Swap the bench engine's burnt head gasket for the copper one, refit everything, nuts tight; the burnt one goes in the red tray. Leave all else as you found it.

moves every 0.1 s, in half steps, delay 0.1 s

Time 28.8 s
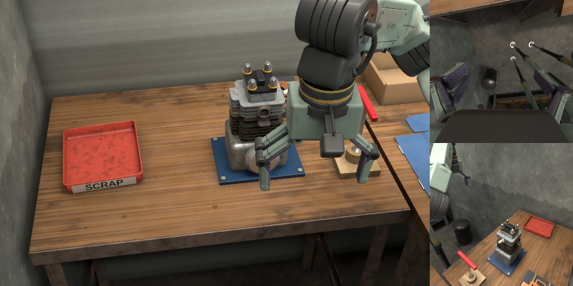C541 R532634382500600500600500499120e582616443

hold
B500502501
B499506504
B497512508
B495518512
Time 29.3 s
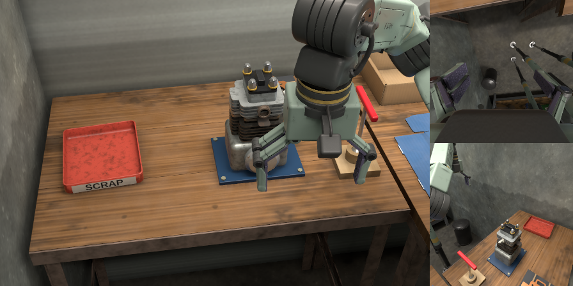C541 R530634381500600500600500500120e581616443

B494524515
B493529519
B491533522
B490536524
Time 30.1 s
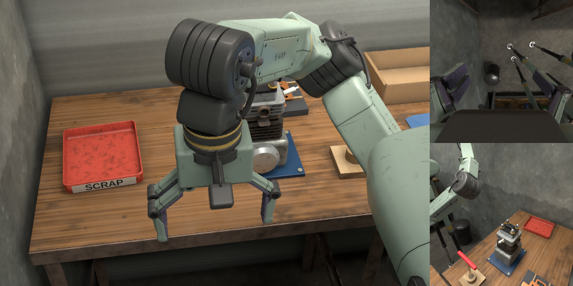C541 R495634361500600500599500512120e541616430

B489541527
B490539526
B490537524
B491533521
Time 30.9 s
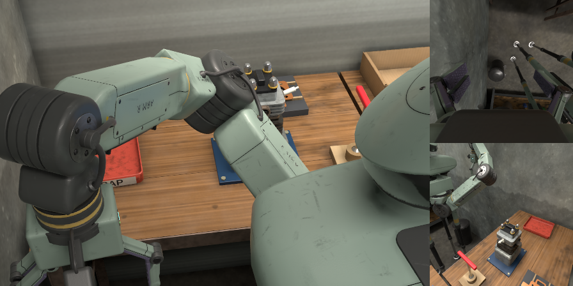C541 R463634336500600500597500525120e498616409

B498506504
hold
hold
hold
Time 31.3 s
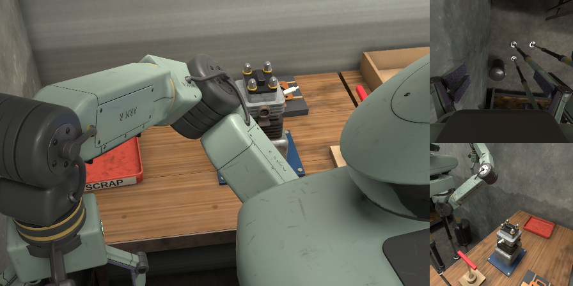C541 R461634334500600500596500526120e493616406

hold
hold
E490500
E466500
E433500
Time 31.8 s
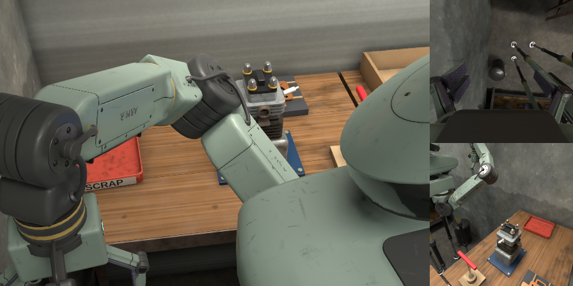C541 R461634334500600500596500526120e493616406

E401500
E380500
E376500
E390500
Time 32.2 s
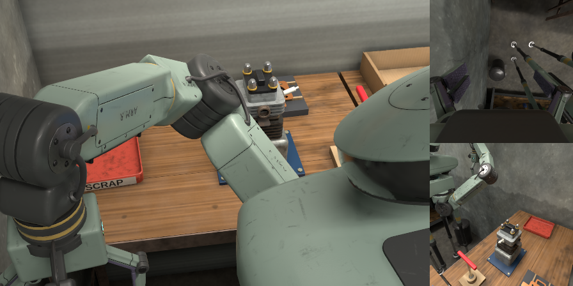C541 R461634334500600500596500526120e493616406

E420500
hold
hold
hold
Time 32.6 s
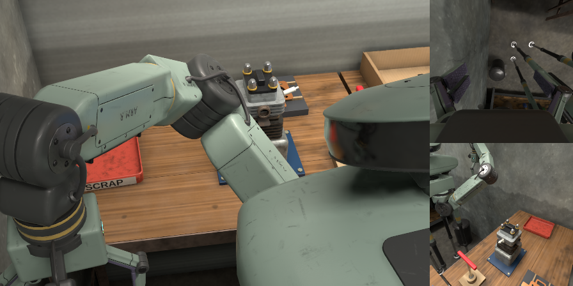C541 R461634334500600500596500526120e493616406

hold
hold
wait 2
R511502525500500500470e520500521
R523504552500502500500e541504544
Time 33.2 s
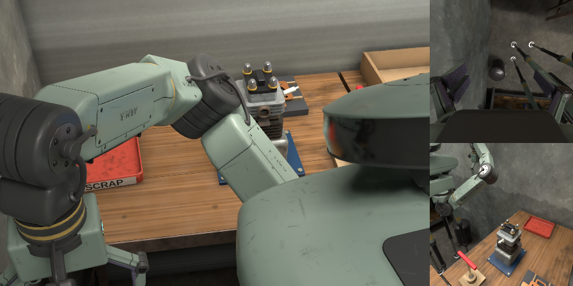C541 R461634334500600500596500526120e493616406

R533506581e566506562
R540506595500502500500e585506568
R543506602e598508567
R544506604500504498500e607508561
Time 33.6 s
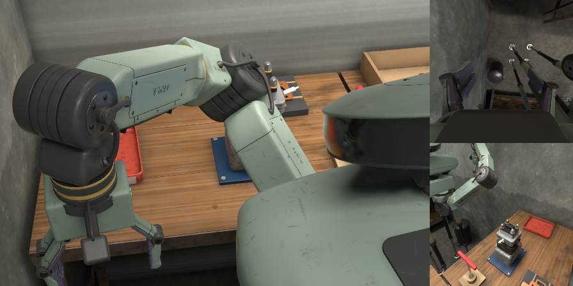C541 R467635349499600500597501525097e506618419

R544506604e612506550
R544506606e620504539
R544506606502502500500e623506529
R544506606502504500500e621504517
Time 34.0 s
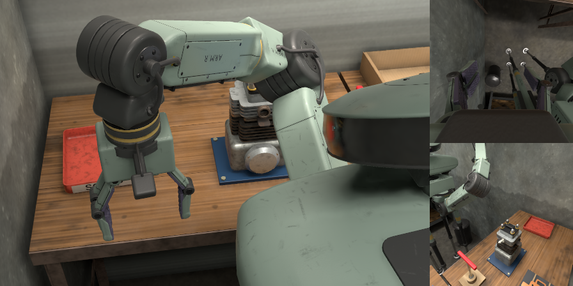C541 R476637372500600499597500523090e530620430

R544508606500504498500e620504506
R546508607500504498500e613504497
R544506604e601504488
R544506606502502498500e594502482
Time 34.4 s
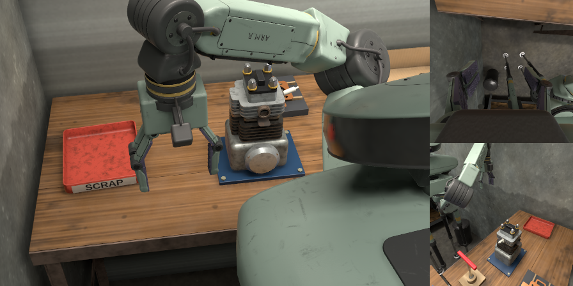C541 R486638394500600499598500521090e555621432

R542506606502504498500e582502479
R542506604e570502479
R544506606502504500500e564502477
R544508606e554502479
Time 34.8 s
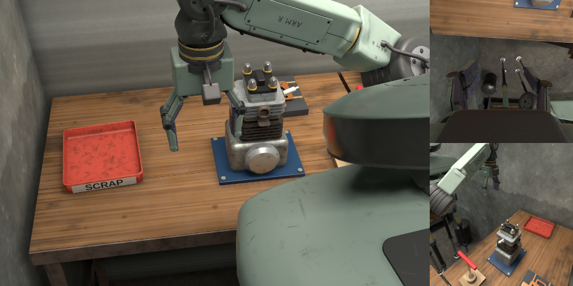C541 R495640416500600499598500519090e574622428

R544508608502502500500e541502481
R542508606502502498500e530502484
R542506606502504498500e521502490
R542506606e513500495
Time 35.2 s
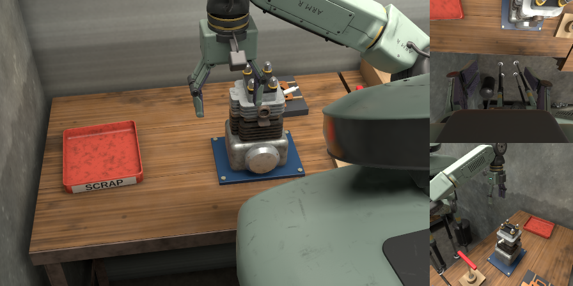C541 R505641439500600499599500517090e583623425

R542506606502502500500e507502497
R542508606502504500500e500502500
R540508603e490502506
R539506603502502498500e486500507
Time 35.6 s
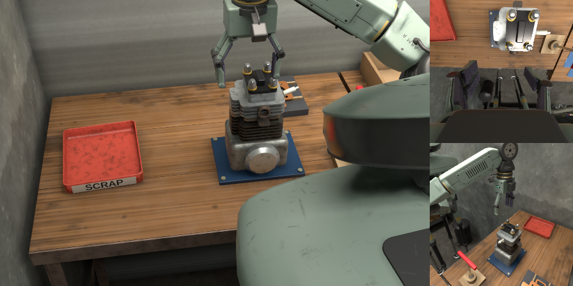C541 R514643461500600499599500515090e585624424

R531504583502502498500
R521504560
R510502531
R500500510
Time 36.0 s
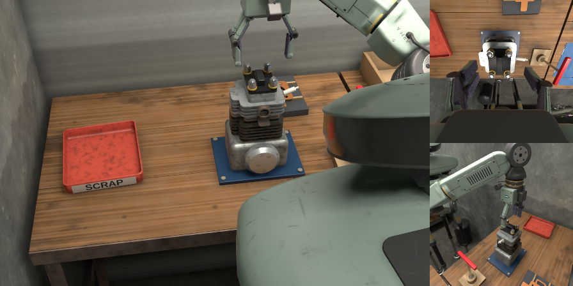C541 R522644479500600499599500513090e582625426

hold
hold
hold
hold
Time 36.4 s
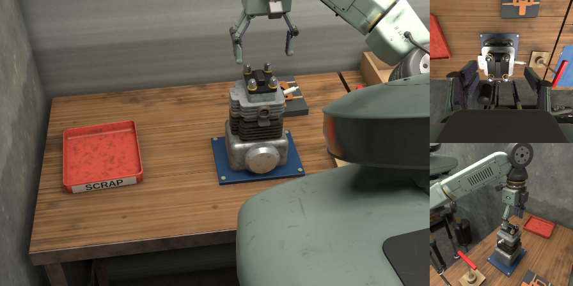C541 R522644481500600500599500513090e581625427

R500500498500528500460
R501500496500556500460
R501500494500566500460
R502502492500566500460
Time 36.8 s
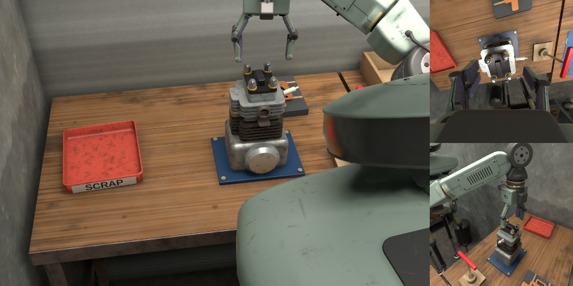C541 R522644480500600500599500487082e582623426

R501502494502566500460e506478481
R501500494502566500460
R501500494500566502460
R501500494500566502500e506502499
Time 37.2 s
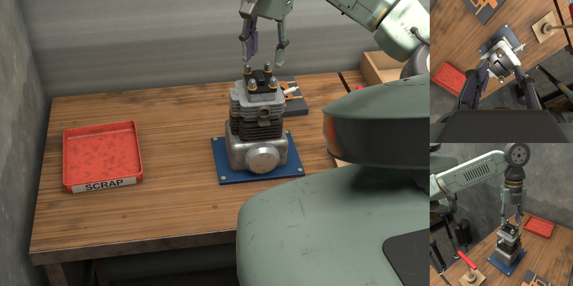C541 R522644479501600501581500442048e583619422

R501502494500566500500
R501502494500566500500e505498495
R503500495500566500500e506506501
R503500495500566502500
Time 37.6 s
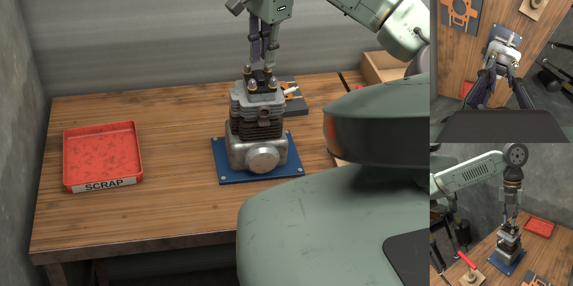C541 R523645477500600500545500410021e584619421

R501502496500566502500e503496495
R501500494500566500500e504506501
R501500494500564500500
R501502494500566500500e503496495
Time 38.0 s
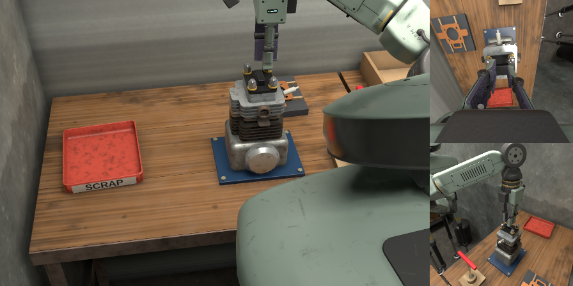C541 R523645476500600500498500400021e585619421

R501500494500568500500e504504499
R501500494500566500500
R503502495500566500500e506496493
R503502495500566500500e506504501
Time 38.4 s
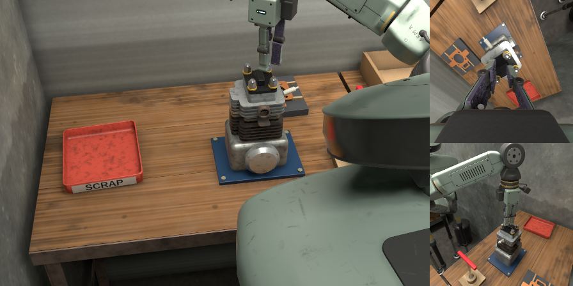C541 R523645475500600500451500413021e586619420

R501502494500566502500
R501502494500566502500e506496493
R501500494500566500500e504504501
R501500494500566500500
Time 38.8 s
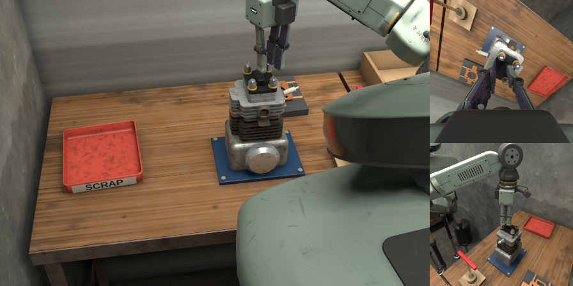C541 R524645474500600500415500447021e587619419

R501502494500566500500e504504501
R503500495500568500500e503508503
R503500495500566500500
R501500494500566500500e503496495
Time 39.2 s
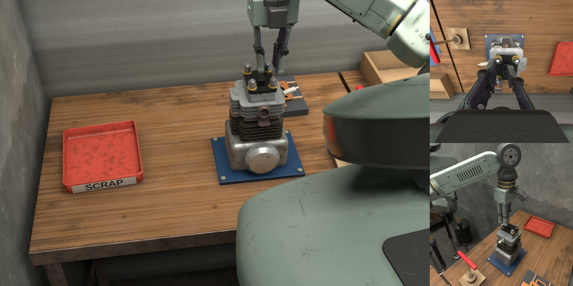C541 R524645473500600500400500492021e588620419

R501500494500568500500e504502501
R501502496500566502500
R501504496500564500500e503498495
R501502494500566500500e502504500
